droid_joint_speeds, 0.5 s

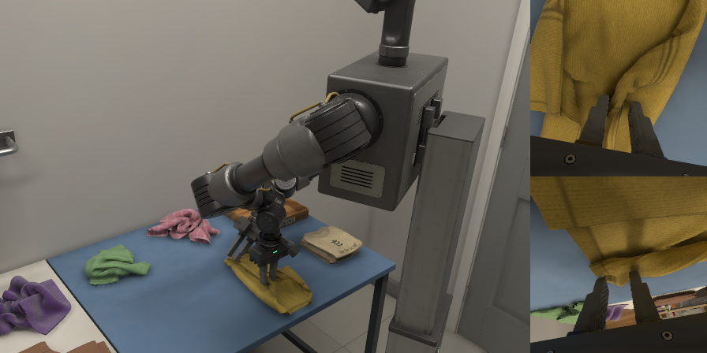R joints 30 25 -69 76 -27 -9 32, 481 -48 837, 26 67 -69, -93 37 0, 25. L joints 54 -1 -108 83 -68 -34 152, 330 3 835, 0 0 -100, 37 93 0, 24. Torso joints 944. Base. Camera -244 1152 1755, 42 -81 -41, -88 -48 4

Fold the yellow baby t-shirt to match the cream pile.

[0.00, 0.07, 0.01, 0.10, -0.05, -0.06, 0.05, 0.69, -0.01, -0.07, 0.02, -0.02, -0.06, -0.01, 0.06, 0.78, 0.000, 0.000, 0.000, 0.000]
